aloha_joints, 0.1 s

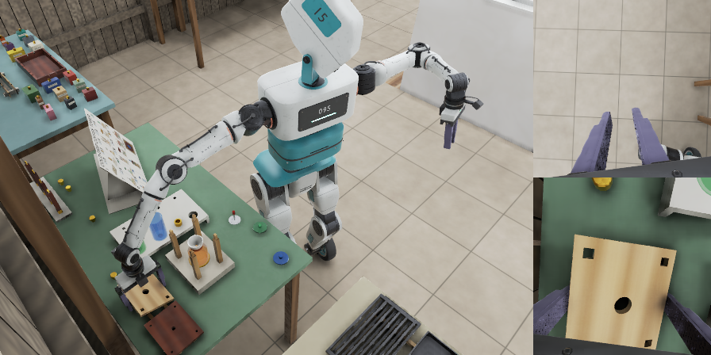R joints 51 82 -113 39 143 -52 105, 203 -764 733, 0 1 -100, -25 97 1, 128. L joints 102 100 -90 123 87 -94 47, 333 472 1008, 16 8 -98, 42 -91 0, 32. Torso joints 386. Base. Camera 1105 -720 2112, -62 32 -72, 48 88 -3
[1.774, 1.752, -1.562, 2.149, 1.522, -1.647, 0.823, 0.25, 0.894, 1.423, -1.971, 0.676, 2.491, -0.909, 1.826, 1.00, 0.386, 0.000, 0.000, 0.000]

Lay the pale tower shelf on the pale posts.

[1.774, 1.752, -1.562, 2.150, 1.522, -1.648, 0.823, 0.25, 0.899, 1.428, -1.972, 0.688, 2.481, -0.902, 1.834, 0.95, 0.386, 0.000, 0.000, 0.000]
